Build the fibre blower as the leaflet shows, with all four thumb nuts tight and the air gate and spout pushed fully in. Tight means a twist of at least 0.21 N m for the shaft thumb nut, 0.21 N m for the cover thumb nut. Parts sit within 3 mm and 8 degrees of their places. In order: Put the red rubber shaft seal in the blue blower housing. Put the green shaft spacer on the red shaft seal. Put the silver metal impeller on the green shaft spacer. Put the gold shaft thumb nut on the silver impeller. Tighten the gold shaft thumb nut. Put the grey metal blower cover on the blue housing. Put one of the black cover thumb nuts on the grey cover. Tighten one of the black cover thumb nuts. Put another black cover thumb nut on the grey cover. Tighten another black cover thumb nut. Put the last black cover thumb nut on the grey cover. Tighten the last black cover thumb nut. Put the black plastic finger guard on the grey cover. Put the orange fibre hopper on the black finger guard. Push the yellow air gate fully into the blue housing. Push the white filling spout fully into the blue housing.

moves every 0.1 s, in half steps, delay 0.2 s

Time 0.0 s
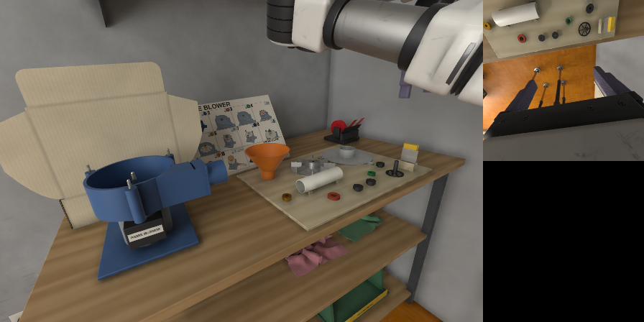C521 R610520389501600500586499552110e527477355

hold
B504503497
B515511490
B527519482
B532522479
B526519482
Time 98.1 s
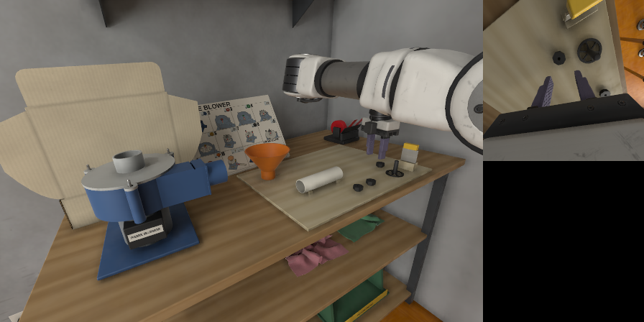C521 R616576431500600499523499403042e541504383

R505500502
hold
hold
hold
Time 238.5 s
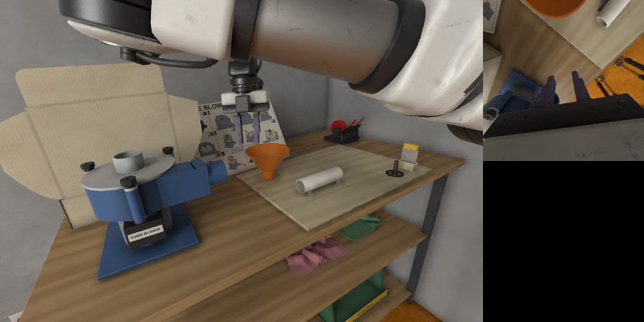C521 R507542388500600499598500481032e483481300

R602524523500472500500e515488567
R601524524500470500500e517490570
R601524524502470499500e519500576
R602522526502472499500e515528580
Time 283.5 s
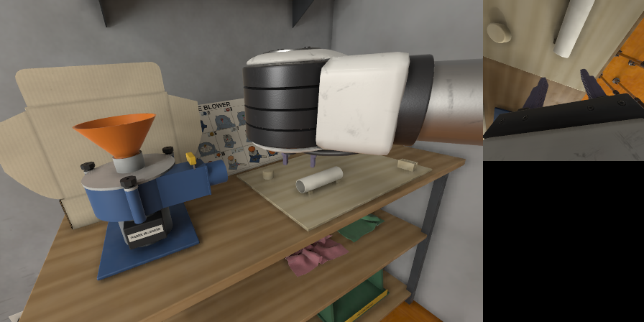C521 R538562392500600500589500454064e515506305

R535518527502536499500
R533518528502538499500
R532518526500538500500
R531518524500534500500e519502528
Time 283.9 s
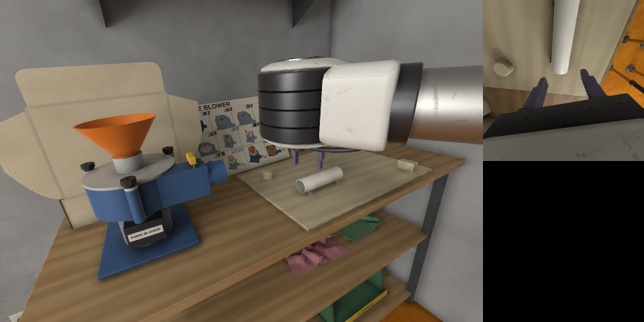C521 R546566398500600500573500431064e519508311

R528516524500530500500
R520510517502522499500
R512506510500514500500
R506502503
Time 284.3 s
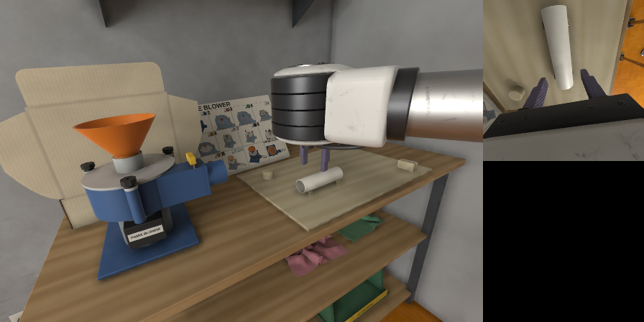C521 R552570403500600500552500415064e523510318

hold
hold
hold
hold
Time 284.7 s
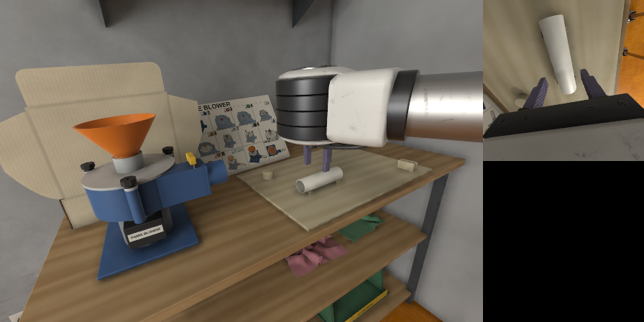C521 R554571404500600500547500412064e524510319

R501508502
R501518502
R501530502
R500538500
R500544500
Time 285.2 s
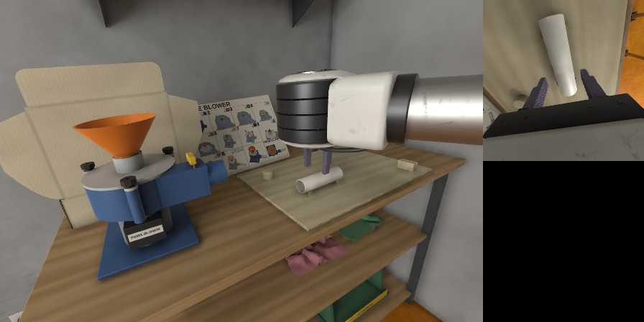C521 R554573405500600500547500412064e524511319

R500542500
R500534500e502512499
R500522500e501502502
R500510500e499502498
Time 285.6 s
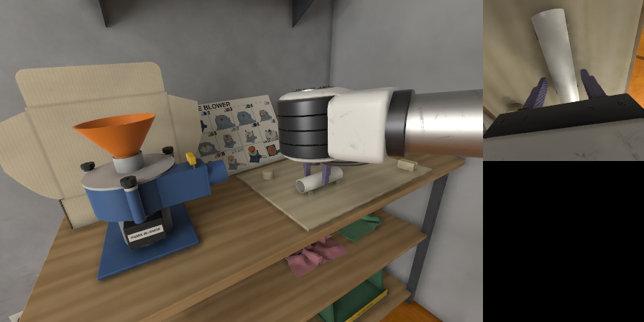C521 R554582405500600499547499412064e525516319

hold
hold
R500500500500500500460
R498500501500500500460
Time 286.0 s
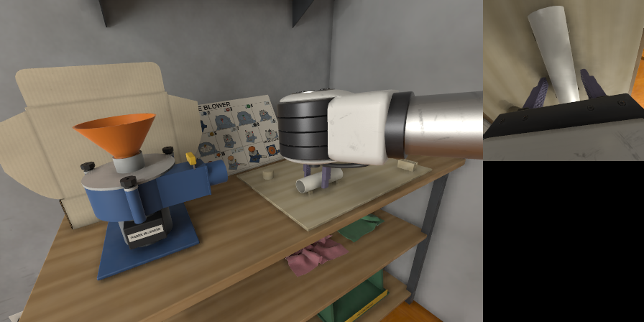C521 R554584405500600500547500412064e525517320

R500500500500500500460
R500500500
R500500500500500500460
R500500500500500500460
R500500500500500500490
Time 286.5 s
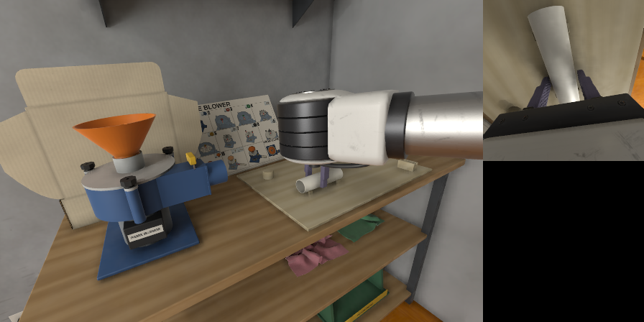C521 R554584405500600500547500412045e525517320

R500500500500500500490
R500500500500500500490
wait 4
R500486500
R497472499
R485450492
R469434484500502500500
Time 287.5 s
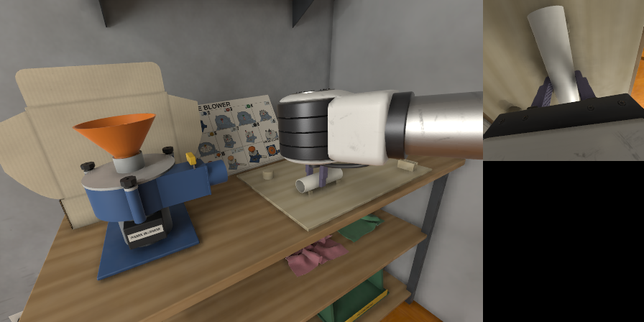C521 R554583405500600500547500412043e525517319

R448432473e471460466
R430440465500502500500e467462454
R420446459e466470448
R419450457499504498500e468476442
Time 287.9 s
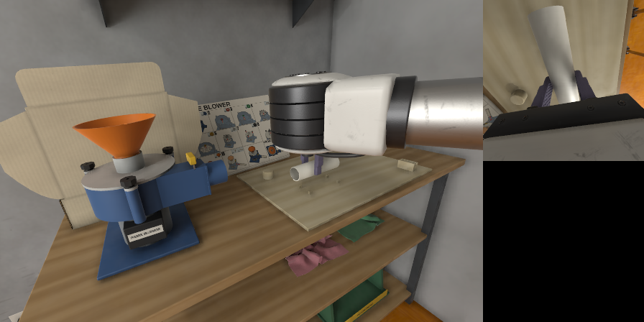C521 R548571401500600500546500411043e521510315

R416452456e471476445
R414452457500502500500
R414454457500502500500
R414458457500502500500
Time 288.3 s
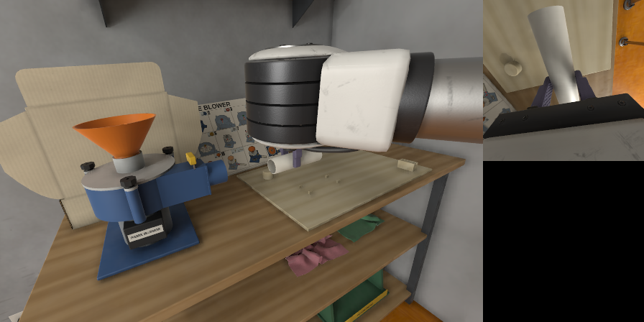C521 R530560392501600500544500410043e514505303

R414460457500502500500e485478458
R420466459498504501500e489478461
R443494469e491494471
R469524484
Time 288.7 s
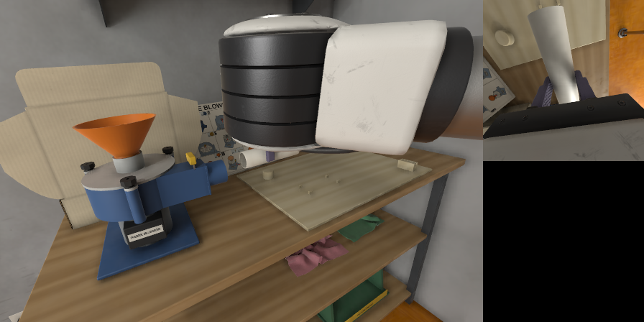C521 R511550383501600500543500410043e510501292

R486536496
R496530500
R500516500
hold
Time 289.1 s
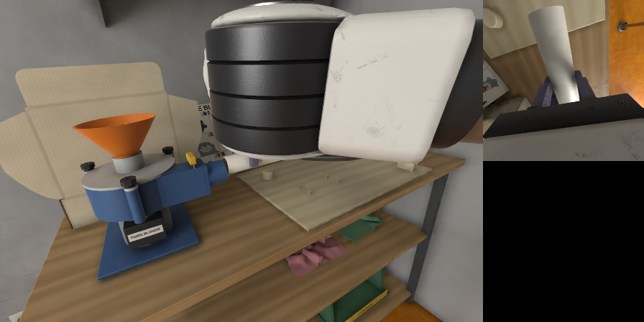C521 R503553378500600499542499409043e508502289

hold
R499500498
R498500496
R495500496502498499500
R494500497
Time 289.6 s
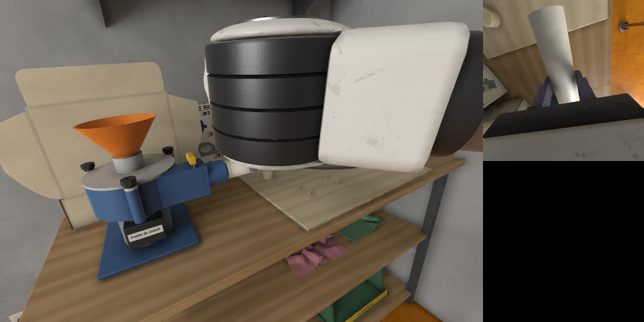C521 R502555378500600500542500409043e508503288

R491500496500500500500
R488500495
R482500491
R473500487
